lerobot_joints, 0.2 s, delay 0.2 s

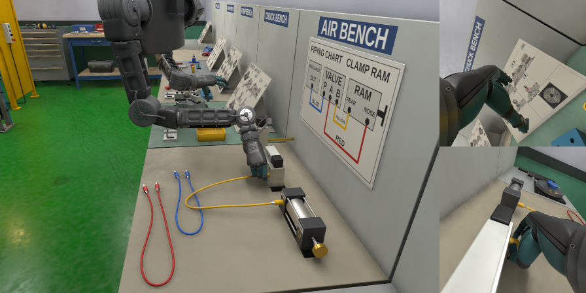R joints 6 3 -20 87 -32 -78 96, 531 -206 882, 23 11 -97, 38 -92 -2, 1, tips 17 35 105, 19 58 108, 6 45 63, -10 43 56. L joints -53 24 -41 132 84 92 -102, 171 260 1023, 25 66 -71, -75 -34 -57, 96, tips 15 12 123, 21 -106 124, 4 -106 125, -13 -107 122. Torso joints 536. Base. Camera 710 -1111 1445, -32 84 -44, 93 36 1
{"right_j1.pos": 5.6, "right_j2.pos": 2.8, "right_j3.pos": -19.8, "right_j4.pos": 87.4, "right_j5.pos": -31.6, "right_j6.pos": -78.1, "right_j7.pos": 95.6, "right_grip.pos": 1, "right_thumb_x.pos": 16.7, "right_thumb_y.pos": 35.5, "right_thumb_z.pos": 105.0, "right_index_x.pos": 18.6, "right_index_y.pos": 57.7, "right_index_z.pos": 108.1, "right_middle_x.pos": 6.4, "right_middle_y.pos": 44.7, "right_middle_z.pos": 62.9, "right_ring_x.pos": -9.9, "right_ring_y.pos": 43.5, "right_ring_z.pos": 55.9, "left_j1.pos": -53.2, "left_j2.pos": 23.7, "left_j3.pos": -40.6, "left_j4.pos": 132.0, "left_j5.pos": 83.6, "left_j6.pos": 91.9, "left_j7.pos": -102.4, "left_grip.pos": 100, "left_thumb_x.pos": 15.0, "left_thumb_y.pos": 12.0, "left_thumb_z.pos": 123.1, "left_index_x.pos": 21.1, "left_index_y.pos": -105.6, "left_index_z.pos": 124.2, "left_middle_x.pos": 3.9, "left_middle_y.pos": -106.2, "left_middle_z.pos": 125.3, "left_ring_x.pos": -12.6, "left_ring_y.pos": -106.9, "left_ring_z.pos": 121.5, "t1.pos": 535.5, "forward.pos": 0.0, "left.pos": 0.0, "turn_left.pos": 0.0}

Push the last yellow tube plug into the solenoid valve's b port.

{"right_j1.pos": 2.7, "right_j2.pos": -6.1, "right_j3.pos": -10.7, "right_j4.pos": 87.4, "right_j5.pos": -39.9, "right_j6.pos": -72.8, "right_j7.pos": 88.7, "right_grip.pos": 0, "right_thumb_x.pos": 17.2, "right_thumb_y.pos": 39.5, "right_thumb_z.pos": 102.5, "right_index_x.pos": 19.6, "right_index_y.pos": 52.7, "right_index_z.pos": 105.6, "right_middle_x.pos": 6.4, "right_middle_y.pos": 44.8, "right_middle_z.pos": 62.8, "right_ring_x.pos": -9.9, "right_ring_y.pos": 43.6, "right_ring_z.pos": 55.9, "left_j1.pos": -53.2, "left_j2.pos": 23.7, "left_j3.pos": -40.7, "left_j4.pos": 131.9, "left_j5.pos": 83.6, "left_j6.pos": 91.9, "left_j7.pos": -102.3, "left_grip.pos": 100, "left_thumb_x.pos": 15.0, "left_thumb_y.pos": 11.9, "left_thumb_z.pos": 123.1, "left_index_x.pos": 21.1, "left_index_y.pos": -105.6, "left_index_z.pos": 124.2, "left_middle_x.pos": 3.9, "left_middle_y.pos": -106.2, "left_middle_z.pos": 125.3, "left_ring_x.pos": -12.6, "left_ring_y.pos": -106.9, "left_ring_z.pos": 121.5, "t1.pos": 536.0, "forward.pos": 0.0, "left.pos": 0.0, "turn_left.pos": 0.0}
